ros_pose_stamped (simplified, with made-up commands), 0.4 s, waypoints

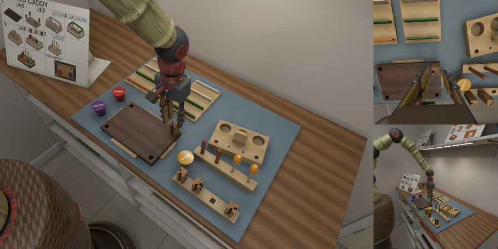R 568 98 106, 1 0 -100, 41 -91 0, 35. Base. Camera 358 -326 695, 32 52 -79, 87 -49 3
pose: {position: {x: 0.5676, y: 0.0982, z: 0.1064}, orientation: {x: 0.978, y: 0.209, z: 0.003, w: 0.001}}
gripper: {position: 0.0350}
base: {forward: 0.0000, left: 0.0000, turn_left: 0.000}

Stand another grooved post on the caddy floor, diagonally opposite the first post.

pose: {position: {x: 0.5696, y: 0.0585, z: 0.1270}, orientation: {x: 0.978, y: 0.209, z: 0.002, w: 0.000}}
base: {forward: 0.0002, left: 0.0000, turn_left: 0.000}
